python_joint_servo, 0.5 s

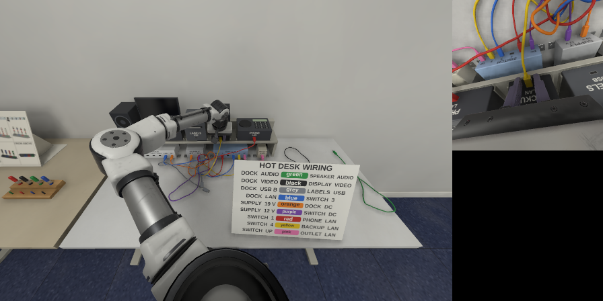R joints -48 104 99 92 -87 -64 -47, 873 28 151, 38 0 -93, 0 100 0, 25. Torso joints 648. Base. Head 0 43. Camera 253 0 645, 73 0 -68, 0 -100 0
arm.servo_j([-0.843, 1.812, 1.733, 1.609, -1.527, -1.125, -0.816])
arm.gripper.move(0.025)
torso.move(0.648)
base.move(0.000, 0.000, 0.000)
head.move(-0.001, 0.751)

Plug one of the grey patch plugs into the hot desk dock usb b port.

arm.servo_j([-0.971, 1.831, 1.620, 1.616, -1.714, -1.227, -0.380])
